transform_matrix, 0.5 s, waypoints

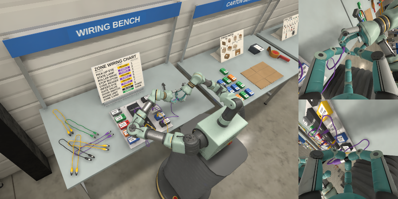R 436 -80 149, -1 64 -77, -87 -39 -32, 11, tips 0 -16 131, 9 4 129, -13 7 131. L 440 -28 223, -3 -83 -56, 1 -56 83, 34, tips 0 25 147, 21 -13 147, -22 -12 147. Base. Camera -163 764 1332, 48 -42 -77, -58 -81 9
right matrix: 0.499 -0.867 -0.005 0.436 -0.664 -0.386 0.640 -0.080 -0.557 -0.316 -0.768 0.149; gripper: 0.011; thumb: 0.000 -0.016 0.131; index: 0.009 0.004 0.129; middle: -0.013 0.007 0.131
left matrix: 1.000 0.009 -0.028 0.440 -0.018 -0.564 -0.826 -0.028 -0.023 0.826 -0.564 0.223; gripper: 0.034; thumb: 0.000 0.025 0.147; index: 0.021 -0.013 0.147; middle: -0.022 -0.012 0.147
base: 0.000 0.000 0.000

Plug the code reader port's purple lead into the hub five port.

right matrix: 0.498 -0.867 -0.005 0.436 -0.665 -0.386 0.640 -0.080 -0.557 -0.316 -0.768 0.149; gripper: 0.000; thumb: 0.000 -0.006 0.124; index: 0.007 0.001 0.127; middle: -0.003 -0.005 0.121
left matrix: 1.000 0.005 0.005 0.437 0.007 -0.497 -0.868 -0.056 -0.002 0.868 -0.497 0.173
